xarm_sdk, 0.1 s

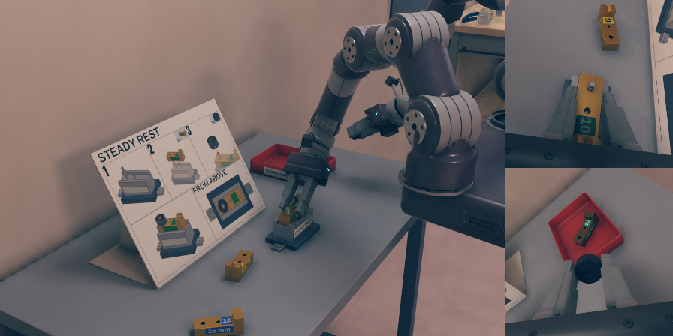R 456 -174 155, 80 3 -60, -19 -93 -31, 31. L 410 152 78, -13 71 -69, 99 17 -1, 30. Base. Camera -399 1196 756, 61 -68 -40, -75 -66 0
right.set_servo_cartesian([456.4, -173.8, 155.2, -152.5, -47.9, -32.6])
right.set_gripper_position(280)
left.set_servo_cartesian([410.1, 152.2, 77.8, -179.1, -46.0, 98.9])
left.set_gripper_position(270)
base.move(0.0, 0.0, 0.0)

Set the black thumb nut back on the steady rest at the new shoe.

right.set_servo_cartesian([455.9, -173.8, 155.6, -152.4, -47.9, -32.7])
right.set_gripper_position(0)
left.set_servo_cartesian([410.3, 151.3, 77.4, -179.1, -45.9, 98.9])
left.set_gripper_position(0)
